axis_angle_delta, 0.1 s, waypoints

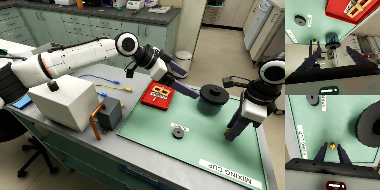R 472 -252 32, -1 0 -100, 93 -37 0, 44. L 569 -85 155, 21 -79 -57, 97 25 0, 120. Camera 152 13 463, 72 12 -68, 16 -99 0

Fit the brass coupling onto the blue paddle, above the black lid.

right position: 0.0 0.0 -1.0; rotation: 0.18 -0.90 -0.40 0.3
left position: -0.1 -0.1 -0.1; rotation: -0.40 -0.21 -0.89 0.1
